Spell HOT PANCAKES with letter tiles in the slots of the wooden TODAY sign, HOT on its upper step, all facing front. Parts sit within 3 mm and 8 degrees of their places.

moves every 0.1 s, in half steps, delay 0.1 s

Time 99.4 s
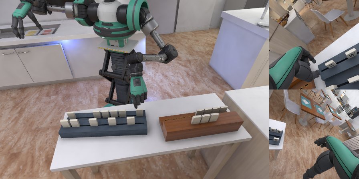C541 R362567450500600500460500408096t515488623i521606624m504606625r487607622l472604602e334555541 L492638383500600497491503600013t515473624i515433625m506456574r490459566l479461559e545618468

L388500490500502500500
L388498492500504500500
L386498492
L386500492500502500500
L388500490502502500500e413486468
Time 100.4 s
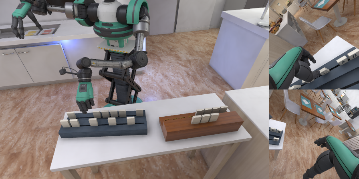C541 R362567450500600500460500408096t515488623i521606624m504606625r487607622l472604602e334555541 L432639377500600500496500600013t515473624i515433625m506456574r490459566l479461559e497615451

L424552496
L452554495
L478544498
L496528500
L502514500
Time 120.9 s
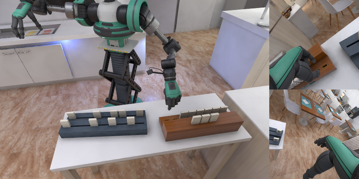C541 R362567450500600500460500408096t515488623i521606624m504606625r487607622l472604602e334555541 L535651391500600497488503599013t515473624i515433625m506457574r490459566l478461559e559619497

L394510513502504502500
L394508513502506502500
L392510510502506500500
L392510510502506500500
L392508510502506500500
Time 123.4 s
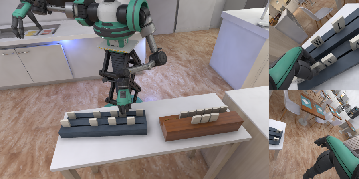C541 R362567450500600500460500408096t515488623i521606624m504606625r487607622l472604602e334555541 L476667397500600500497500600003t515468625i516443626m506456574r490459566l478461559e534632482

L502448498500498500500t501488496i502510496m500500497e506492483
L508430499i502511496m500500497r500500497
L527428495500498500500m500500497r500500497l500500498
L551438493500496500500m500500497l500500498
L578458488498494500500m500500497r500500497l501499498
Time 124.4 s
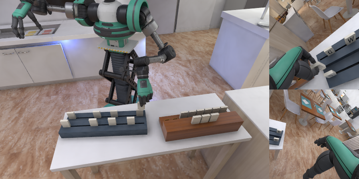C541 R362567450500600500460500408096t515488623i521606624m504606625r487607622l472604602e334555541 L506648393500600498491502600001t515466624i517444625m506456565r490459558l479459552e549625485

L606518485498494500500t502489497m500499498r499499499l500499499
L606518485498494500500
L606518485498494498500
L604518485498494498500r500499499l500499499
L594518488496494500500
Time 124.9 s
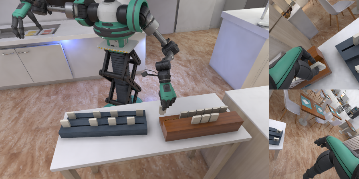C541 R362567450500600500460500408096t515488623i521606624m504606625r487607622l472604602e334555541 L534653389500600496486504599002t515466624i517444625m506455563r490458557l478459551e556621494

L579518490
L553520494
L527520495
L510516499500498498500
hold
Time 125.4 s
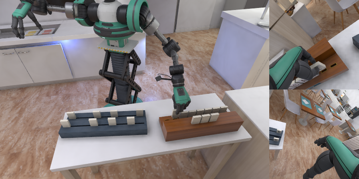C541 R362567450500600500460500408096t515488623i521606624m504606625r487607622l472604602e334555541 L550658386500600495484505599002t515466624i517444625m506455563r490458556l478458551e558620497

hold
hold
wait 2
L500500500504498500500
L502504500506494501500
L502506500506496501500
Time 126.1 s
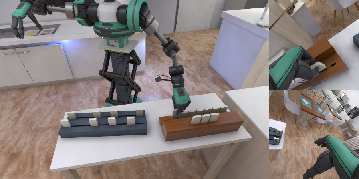C541 R362567450500600500460500408096t515488623i521606624m504606625r487607622l472604602e334555541 L550659387500600497482503598002t515466624i517444625m506455563r490458556l478458551e558620496

L500506500
L500506500500500500500
L500508500
L500510500
L500508500
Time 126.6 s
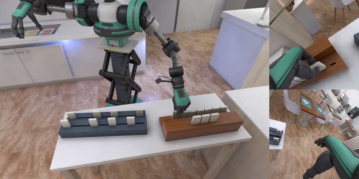C541 R362567450500600500460500408096t515488623i521606624m504606625r487607622l472604602e334555541 L550661387500600498481502598002t515466624i517444625m506455563r490458556l478458551e558620495

L500508500
L500508500
L500508500
L500508502
hold
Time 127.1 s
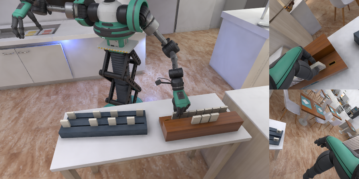C541 R362567450500600500460500408096t515488623i521606624m504606625r487607622l472604602e334555541 L550663386500600498480502598002t515466624i517444625m506455563r490458556l478458551e557621496

L500502500t503489497i501510497r500499500
hold
hold
Lt501491497i501509497
Lt501497499i501503499
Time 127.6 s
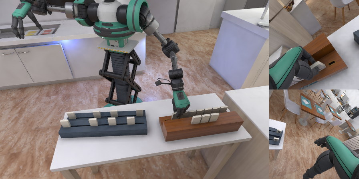C541 R362567450500600500460500408096t515488623i521606624m504606625r487607622l472604602e334555541 L550664386500600498481502598002t516466624i516443626m506455563r490457556l478458551e557621496

L500500500t500501500i500499500
Lt500501500i500499500
Lt500502500i500498500
Lt500502500i500498500
Lt500505500i499494500m500500501r500501501l500500501
Lt500506500i499492499m500502504r500502503l500502504
Lt499504500m500501504r500504505l501503504
Lm500501507r500502506l500501503
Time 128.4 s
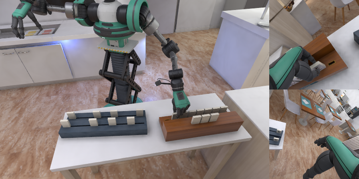C541 R362567450500600500460500408096t515488623i521606624m504606625r487607622l472604602e334555541 L550664386500600498480502598010t516472624i516437626m506455564r490458557l478458552e557621496

Ll501502503
Lm500500503l501502503
Lm500500502r500500502
L500498500m500500502r500500502l500500502
L500496500r500500502
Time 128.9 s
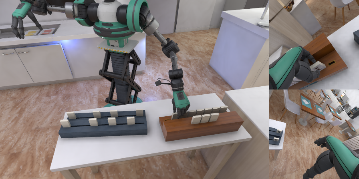C541 R362567450500600500460500408096t515488623i521606624m504606625r487607622l472604602e334555541 L550664386500600498480502598014t515473624i515433625m506457571r490460564l479462557e557621496

L500484500m500500502r500500502e508490499
L498470502m500500502l500499501
L490458503
L475456505502502500500
L446468512502506500500
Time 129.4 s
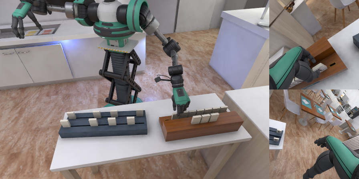C541 R362567450500600500460500408096t515488623i521606624m504606625r487607622l472604602e334555541 L548657387500600498481502598014t515473624i515433625m507457574r490460566l479461559e558619495

L417486519500508500500
L399500523500510500500
L391506524502512500500
L389506526502512500500
L389506526502512502500e482514484
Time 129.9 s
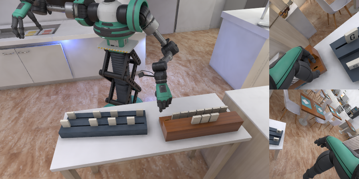C541 R362567450500600500460500408096t515488623i521606624m504606625r487607622l472604602e334555541 L524655392501600499489501599014t515473624i515433625m507457574r490460566l479461559e556622495

L397508523502510502500
L409510520502508500500
L436512515500506500500
L465516508
L485512504
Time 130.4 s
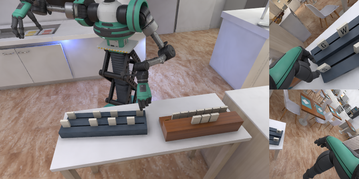C541 R362567450500600500460500408096t515488623i521606624m504606625r487607622l472604602e334555541 L502658398501600500496500600014t515473624i515433625m507457574r490460566l479461559e550626491

hold
L500500500
hold
L500502500t500498500
L500520498t500496500i500503500
L500538498502502500500t500496500
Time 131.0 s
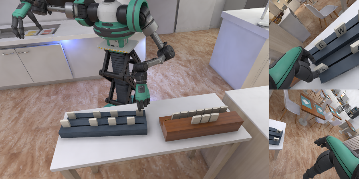C541 R362567450500600500460500408096t515488623i521606624m504606625r487607622l472604602e334555541 L500661398500600500496500600012t515472624i515433625m507457574r490460566l479461559e548627491

L500538500t500496500i500503500
L500526500t500496500i500503500
L500514500i500503500
Lt500496500i500503500
Lt500496500i500504500
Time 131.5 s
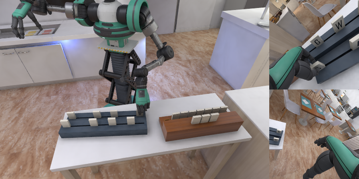C541 R362567450500600500460500408096t515488623i521606624m504606625r487607622l472604602e334555541 L500667398500600501497499600005t515467624i515437625m507457574r490460566l479461559e548628492

L500496500t500496500
L500486500t500496500i500504500
L502474498t500498499i500502499
L506458497t500494498i501506498m500500498r500499499l500500499
L513444495498498502500t501490496i502510496m500500497r500500497l501500497
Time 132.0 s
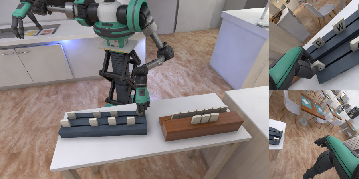C541 R362567450500600500460500408096t515488623i521606624m504606625r487607622l472604602e334555541 L501664397500600501497499600001t515464624i516440625m507457574r490460566l479461559e548628492

L533446490498494502500
L560458482498492500500t501490497i501510497m500500497r500500497
L579478474498492500500m500500497r500500497l501500498
L592494470498490500500t501490497m500500497r500500497l500500498
L596504468496490500500m500500497r500500497l500500498
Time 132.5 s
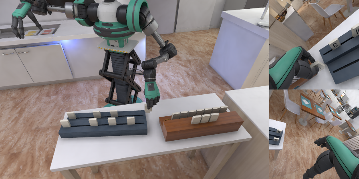C541 R362567450500600500460500408096t515488623i521606624m504606625r487607622l472604602e334555541 L515653393499600498492502600000t515463624i516441625m507457569r490460562l479461555e552624491

L594510470496490500500m500500497r500500497l500500498
L583512475496492500500e515486506
L569514477496492498500m500500497r500499498l500499498
L546518485
L523520494
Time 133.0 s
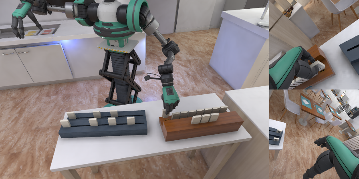C541 R362567450500600500460500408096t515488623i521606624m504606625r487607622l472604602e334555541 L537656386500600495484504599000t515463624i516441625m507456565r491460558l479460552e556621493

L508512499500500500500m500499498r499499499l500499499
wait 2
Lr500499499l500499499
hold
L500504502
L499508506498498502500
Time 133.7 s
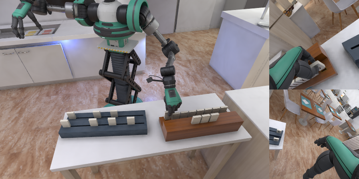C541 R362567450500600500460500408096t515488623i521606624m504606625r487607622l472604602e334555541 L538658385500600495484505599000t515463624i516441625m507455563r490458556l478458551e556621493

L499508506
L500506504
L500506500
L500508500
L500508500
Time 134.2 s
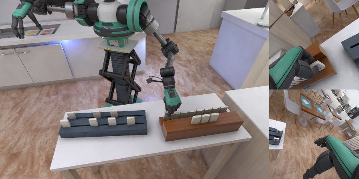C541 R362567450500600500460500408096t515488623i521606624m504606625r487607622l472604602e334555541 L538660386499600494483505598000t515463624i516441625m507455563r490458556l478458551e556622495

L500510500
L500510500
L500508500
L500508502
L500508500
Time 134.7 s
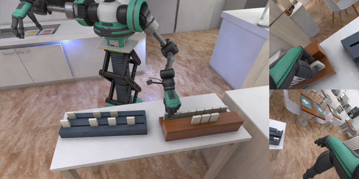C541 R362567450500600500460500408096t515488623i521606624m504606625r487607622l472604602e334555541 L538663386499600494483505598000t515463624i516441625m507455563r490458556l478458551e555623495

L500508500
hold
hold
hold
Lt501495499i501505499
L500500500t501500500i500501500
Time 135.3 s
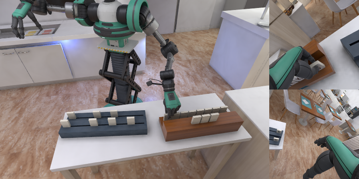C541 R362567450500600500460500408096t515488623i521606624m504606625r487607622l472604602e334555541 L538665386499600494483505598000t515463624i516441625m507455563r490458556l478458551e555623495

Lt500501500i500499500
Lt500502500i500498500
Lt500502500i500498500
Lt500503500i500497500
Lt500507500i499495500m500500503r500500503l500501503
Lm500501504r500501504
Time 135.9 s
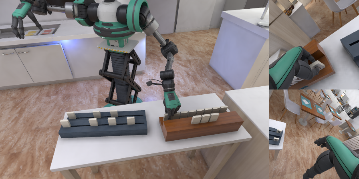C541 R362567450500600500460500408096t515488623i521606624m504606625r487607622l472604602e334555541 L538665386499600494483505598006t515467624i516437625m507455563r490458556l478458551e555623495

Lt500505500m499501508r500503505l501502506
Li500499500r500501506l500501503
Ll501502503
Lm500500502r500499503l501501503
Lm500500502r500500502
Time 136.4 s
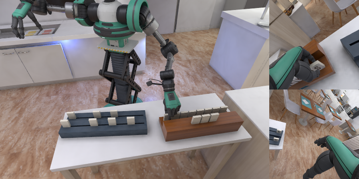C541 R362567450500600500460500408096t515488623i521606624m504606625r487607622l472604602e334555541 L538665386499600494483505598013t515473624i515433626m506457571r490460564l478461557e555623495

Lm500500502
L500498500m500500502r500500501l500500501
Ll500500501
L500490500
L500480500m500499501
L500462502t500506500i500495500
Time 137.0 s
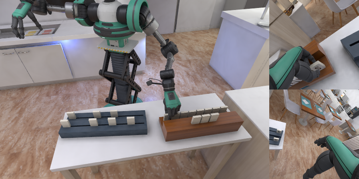C541 R362567450500600500460500408096t515488623i521606624m504606625r487607622l472604602e334555541 L538663386499600494483505598013t515473624i515433625m506457573r490460566l479461559e555623495

L502442504t500510500i500490500
L506426515
L514420534
L520428554
L526442573
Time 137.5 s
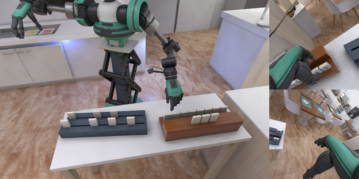C541 R362567450500600500460501408096t515488623i521606624m504606625r487607622l472604602e334555541 L540646391500600494483506598028t515482624i515423626m506456574r490460566l479461559e558620497

L533456584
L535464590
L533472586
L528478573
L522482557
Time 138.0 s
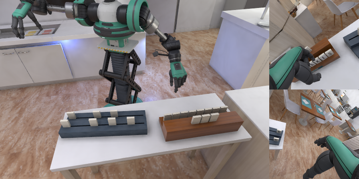C541 R362567450500600500460500408096t515488623i521606624m504606625r487607622l472604602e334555541 L548635413500600494483506598028t515483624i515423626m506456574r490460566l479461559e558620516

L516488540
L510494523
hold
hold
hold
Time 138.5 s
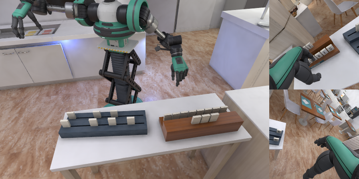C541 R362567450500600500460500408096t515488623i521606624m504606625r487607622l472604602e334555541 L551633421500600494483506598028t515483624i515423626m506456574r490460566l479461559e556620525

hold
hold
hold
hold
hold
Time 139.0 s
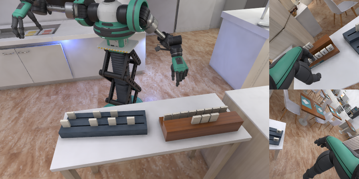C541 R362567450500600500460500408096t515488623i521606624m504606625r487607622l472604602e334555541 L551633421500600494483505598028t515483624i515423626m506456574r490460566l479461559e556620525

hold
hold
hold
hold
hold
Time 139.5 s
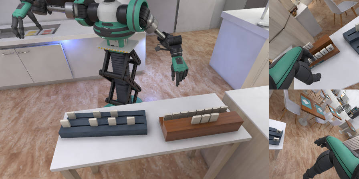C541 R362567450500600500460500408096t515488623i521606624m504606625r487607622l472604602e334555541 L551633420500600494483505598028t515483624i515423626m506456574r490460566l479461559e556620525

done
